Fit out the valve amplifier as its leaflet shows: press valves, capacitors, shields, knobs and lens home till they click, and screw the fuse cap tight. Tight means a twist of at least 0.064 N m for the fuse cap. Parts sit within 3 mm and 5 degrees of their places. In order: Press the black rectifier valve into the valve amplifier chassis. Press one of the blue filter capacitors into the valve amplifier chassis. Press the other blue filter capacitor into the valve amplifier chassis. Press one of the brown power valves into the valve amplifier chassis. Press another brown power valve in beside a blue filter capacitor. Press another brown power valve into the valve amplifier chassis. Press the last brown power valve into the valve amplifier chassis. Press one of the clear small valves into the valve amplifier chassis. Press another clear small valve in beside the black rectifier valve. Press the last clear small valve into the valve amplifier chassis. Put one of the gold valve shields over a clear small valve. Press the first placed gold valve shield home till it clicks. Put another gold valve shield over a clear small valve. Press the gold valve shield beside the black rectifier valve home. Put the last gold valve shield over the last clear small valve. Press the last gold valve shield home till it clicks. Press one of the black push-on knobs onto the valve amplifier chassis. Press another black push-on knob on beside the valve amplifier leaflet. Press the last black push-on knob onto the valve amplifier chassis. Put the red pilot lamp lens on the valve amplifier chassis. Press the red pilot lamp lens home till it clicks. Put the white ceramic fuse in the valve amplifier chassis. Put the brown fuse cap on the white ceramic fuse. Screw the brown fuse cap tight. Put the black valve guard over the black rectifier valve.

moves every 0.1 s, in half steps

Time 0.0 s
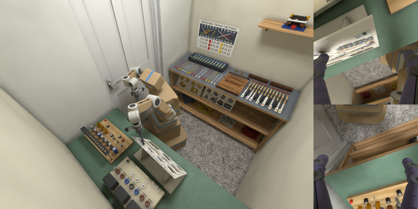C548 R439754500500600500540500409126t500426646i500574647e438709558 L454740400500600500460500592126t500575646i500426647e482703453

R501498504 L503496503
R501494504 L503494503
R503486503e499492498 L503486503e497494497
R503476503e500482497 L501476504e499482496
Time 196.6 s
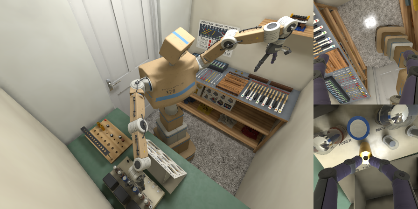C548 R458765324498600503456497590010t500486646i500513647e461679379 L659639454500600500411500453126t500575646i500426647e607607481

Rt500501500i500499500
R498498507
R498504507i500507503
R499508506
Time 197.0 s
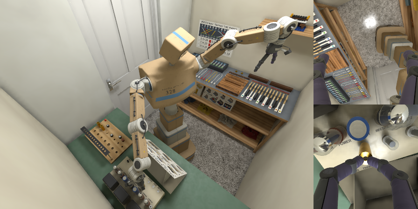C548 R457766324498600503456497590006t500488646i500511646e461679379 L659639454500600500411500453126t500575646i500426647e607607481

R500514507
R499520508t500497501
R497524510
R498524511t500496502e508526507
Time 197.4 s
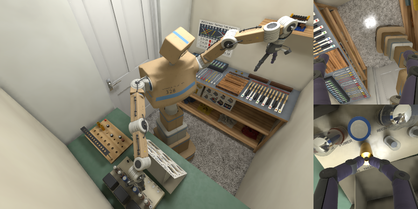C548 R458766324498600502457498590006t500490644i500512646e462681379 L660639454500600500411500453126t500575646i500426647e607608481

Rt500500501i500496500e508524507
R497524510t500508497i500485494
Rt500516492i500473486
Rt500521489i500466480
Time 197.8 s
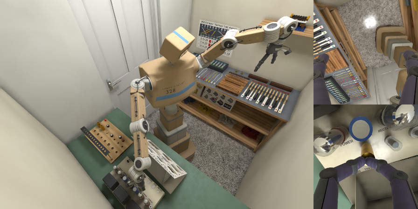C548 R458767323499600501456498590000t500493642i500504643e463682380 L660640454500600500412500453126t500575646i500426647e608608481

R495514516t500517492i500476485
R495500516t500506498i500488494
R488482524503502500500t500491503i500508502
R476462538503506500500t500485504i500518504e438436491
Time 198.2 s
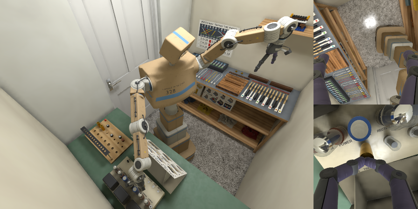C548 R457766325498600502457497590000t500492643i500505643e462680379 L660639453500600500411500453126t500575646i500426647e607607481

R462454556502506499500
R449468576500508500500
R436488588500512500500t500493500i500509501
R430500593500514500500t500493500i500507500
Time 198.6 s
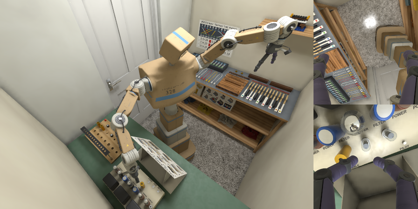C548 R447761337499600502463498593028t500477646i500522646e432668383 L659639454500600500411500453126t500575646i500426647e607607481

R431504592500514500500
R431506592500514500500i500503500
R431506592502514499500
R431506592502514499500
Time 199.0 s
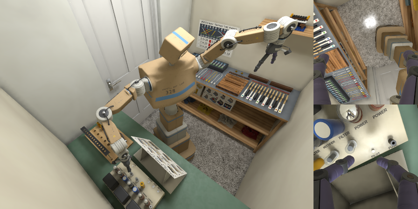C548 R432763356499600501473498596038t500472646i500527646e409668396 L659639454500600500412500453126t500575646i500426647e608608481

R431506592502514499500
R431506592500516500500
R431506592500516500500
R431506592500514500500
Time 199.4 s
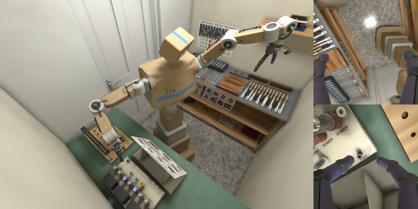C548 R418765374499600501483499599038t500472646i500527646e395669414 L659639454500600500411500453126t500575646i500426647e608608481

R430506593500514500500e458506594
R432506589500514500500e465506594
R432506589500516500500e472500596
R430506593500516500500e480500597
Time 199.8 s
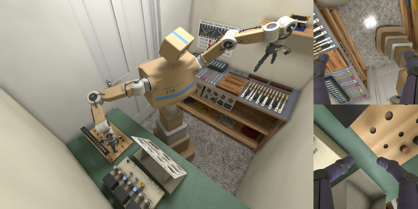C548 R403767392499600501494499600039t500472646i500527646e387669435 L659639454500600500411500453126t500575646i500426647e608608481

R431506592500514500500
R431506592500514500500
R428506591500514500500
R430506590500514500500e506494581
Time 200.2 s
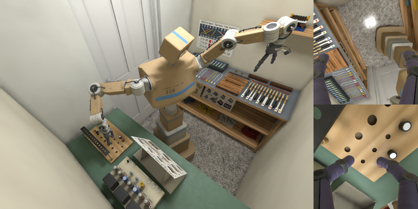C548 R388768411500600501504499600039t500472646i500527646e385667454 L659639454500600500411500453126t500575646i500426647e608608481

R432506589500514500500e511498574
R431506592500516500500e509496568
R431506592498516501500e513492560
R430506590498514501500e511494552
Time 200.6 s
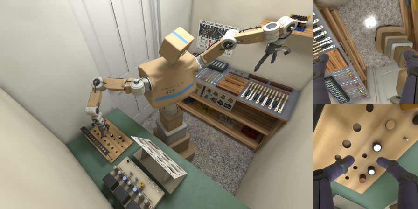C548 R373770429500600501515499599039t500472646i500527646e387666469 L659639454500600500411500453126t500575646i500426647e608608481

R433506588498514501500e511498542
R436506585500514500500e510502527
R442504579500512500500e507504520
R451504564498510501500
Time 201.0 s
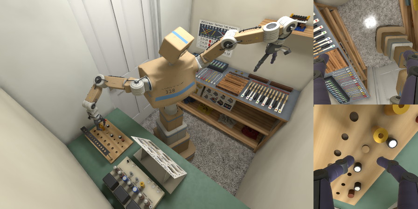C548 R359772446501600500524500597039t500472646i500527646e389667475 L659639454500600500411500453126t500575646i500426647e608608481

R461502552498508501500
R475500534501506502500
R486498521501504502500
hold
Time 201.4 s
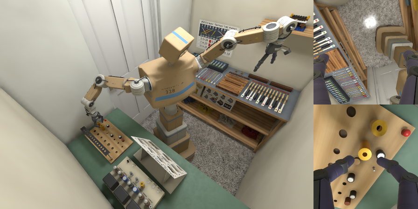C548 R353773454500600500529500596039t500472646i500527646e389668476 L659639454500600500411500453126t500575646i500426647e608608481

R499498506
hold
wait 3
R503498500
R503498498
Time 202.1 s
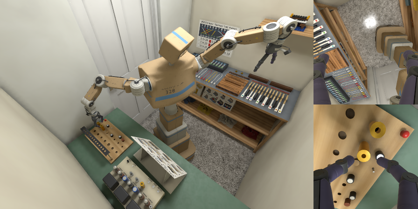C548 R353773454500600500529500596039t500472646i500527646e389668476 L659639454500600500411500453126t500575646i500426647e608608481

hold
R501496502
hold
hold
R501504502
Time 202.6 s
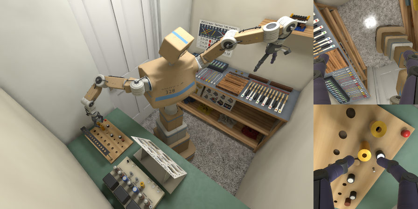C548 R353773454500600500529500596039t500472646i500527646e389668476 L659639454500600500411500453126t500575646i500426647e608608481

R500514500
R499524498
R500528500t500502500i500498500
R501524502t500505500i500496500
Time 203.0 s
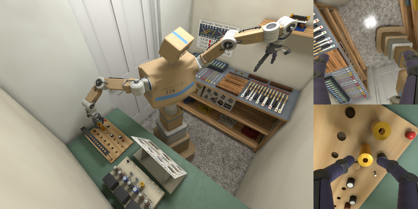C548 R353779453500600500529500596037t500473646i500526646e389671474 L659639454500600500411500453126t500575646i500426647e608608481

R501516502i500496500
R501506502t500505500i500496500
Rt500505500i500496500
Rt500505500i500496500
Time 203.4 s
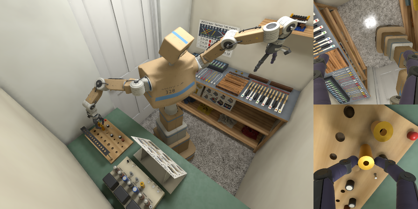C548 R353780453500600500529500596026t500479646i500522646e389673474 L659639454500600500411500453126t500575646i500426647e608608481

R500498503t500505500i500496500
Rt500509497i500486496
Rt500523488i500465482
Rt500535478i500451465
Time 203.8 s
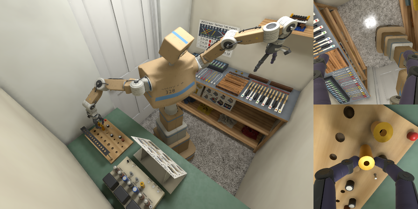C548 R353780453500600500529500596020t500483645i500520646e389673473 L659639454500600500411500453126t500575646i500426647e608608481

R501486502t500536477i500449462
R501470502i500449462
R508446497
R515426486500498500500e506450518
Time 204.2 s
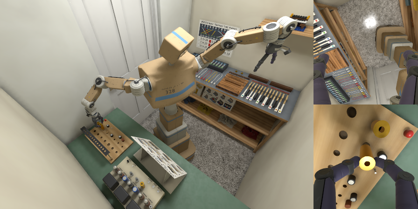C548 R353773452500600500529500596019t500484644i500520646e389669475 L659639454500600500411500453126t500575646i500426647e608608481

R533432460500494500500t500534479
R552460433499490498500
R566478415499488498500e490470467
R571484412500488497500e488476457
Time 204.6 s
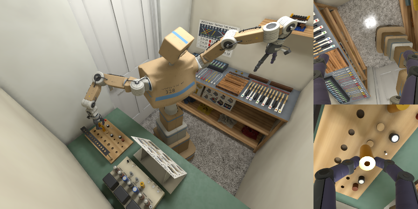C548 R364765438499600500522500598019t500484644i500520646e389661474 L659639454500600500412500453126t500575646i500426647e608608481

R572484413500488497500e488490457
R572484413499488498500
R571484414499488498500
R571484412500488500500
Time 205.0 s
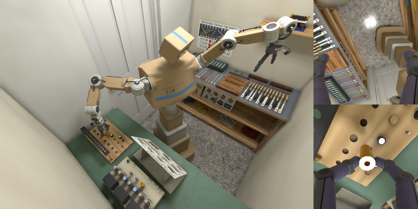C548 R379762420500600500514500599019t500484644i500520646e386659464 L659639454500600500411500453126t500575646i500426647e608608481

R570482413500488500500e490508433
R571482412499488498500e493512428
R569484416499488498500e499514418
R571484414500488500500e503514410
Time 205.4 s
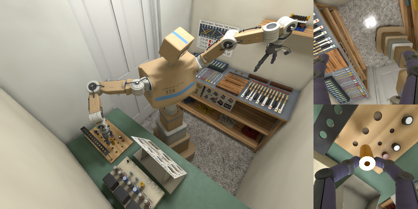C548 R394759402500600500505500600019t500484644i500520646e385661449 L659639453500600500411500453126t500575646i500426647e608608481

R568484414500488500500e509518408
R570484413499488498500
R570482413499488498500
R571482414500488500500
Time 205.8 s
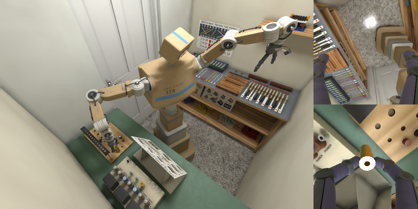C548 R408756383500600500497500600019t500484644i500520646e388664430 L659639453500600500411500453126t500575646i500426647e608608481

R571484414500488500500i500448461
R571484414498488501500
R571482412498488501500
R570482413498488501500
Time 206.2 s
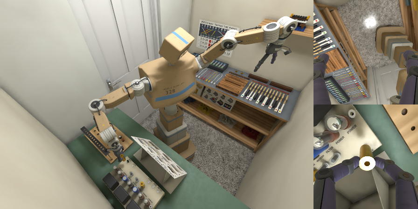C548 R423754364500600500488500599019t500484644i500520646e397668411 L659639453500600500411500453126t500575646i500426647e608608481

R571482414500488500500e570506410
R571484414500488500500e580492413
R568486417497488500500e582484423
R564488422497488500500e587478430
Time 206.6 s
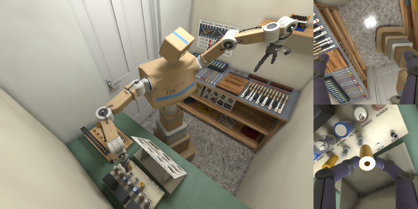C548 R437751346501600501479499598019t500484644i500520646e413667393 L659639453500600500411500453126t500575646i500426647e608608481

R555490434498490501500e588476441
R544490445497494502500e579482456
R531490462497496502500e559488468
R520492477498496501500
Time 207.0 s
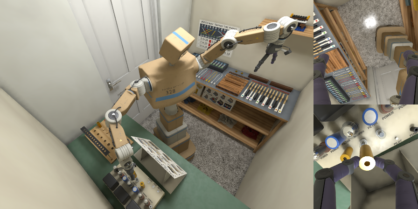C548 R446750335500600500475500597019t500484644i500520646e428663384 L659639453500600500411500453126t500575646i500426647e607608481

R510496490
hold
hold
hold
hold
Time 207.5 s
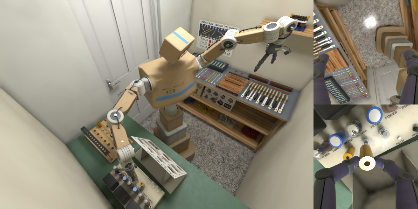C548 R446750334500600500474500597019t500484644i500520646e431663383 L659639453500600500411500453126t500575646i500426647e607607481

hold
R500496507
R499496508
hold
hold
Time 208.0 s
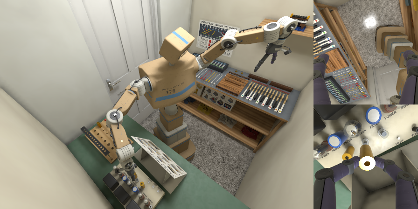C548 R446750335500600500474500597019t500484644i500520646e430663383 L659639453500600500411500453126t500575646i500426647e607607481

hold
R503508500504500502500
R504518499505500504500
R504524499505500504500
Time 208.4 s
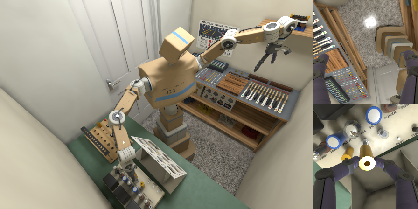C548 R446752334499600502474497597019t500484644i500520646e434664382 L659639454500600500411500453126t500575646i500426647e607607481

R501524502
R501526504501500502500
R501528504
R501536504t500534480i500448460
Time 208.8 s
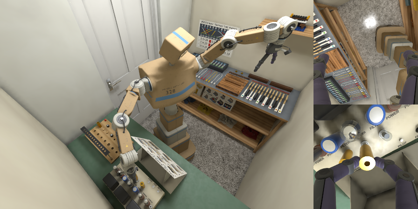C548 R447759334498600504474495597019t500484644i500520646e438668381 L659639454500600500411500453126t500575646i500426647e607607481

R501542504
R501538504
R501528504
R501520504
